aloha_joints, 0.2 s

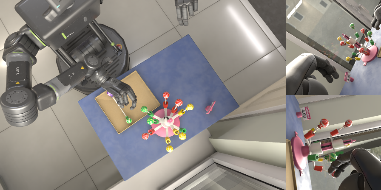R joints 140 20 -123 134 26 -87 84, 530 -62 911, 72 -33 -61, 66 58 47, 35, tips 15 22 125, 24 71 125, 6 72 126, -10 40 66, -22 39 60. L joints 151 88 -93 121 108 -63 -8, 446 308 1061, 48 -9 -87, -62 66 -41, 33, tips 15 -23 124, 24 -71 126, 6 -71 125, -10 -40 66, -21 -39 60. Torso joints 128. Camera 667 -87 1899, -13 10 -99, 67 74 -1
[2.643, 1.543, -1.624, 2.112, 1.880, -1.100, -0.145, 0.35, 0.015, -0.023, 0.124, 0.024, -0.071, 0.126, 0.006, -0.071, 0.125, -0.010, -0.040, 0.066, -0.021, -0.039, 0.060, 2.441, 0.354, -2.143, 2.339, 0.457, -1.520, 1.470, 0.36, 0.015, 0.022, 0.125, 0.024, 0.071, 0.125, 0.006, 0.072, 0.126, -0.010, 0.040, 0.066, -0.022, 0.039, 0.060, 0.128]

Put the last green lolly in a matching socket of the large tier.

[2.643, 1.544, -1.624, 2.112, 1.881, -1.100, -0.147, 0.35, 0.015, -0.022, 0.124, 0.024, -0.071, 0.126, 0.006, -0.071, 0.125, -0.010, -0.041, 0.065, -0.021, -0.039, 0.059, 2.490, 0.500, -2.183, 2.331, 0.513, -1.248, 1.321, 0.36, 0.015, 0.022, 0.124, 0.024, 0.071, 0.125, 0.006, 0.072, 0.125, -0.010, 0.040, 0.066, -0.021, 0.039, 0.060, 0.128]
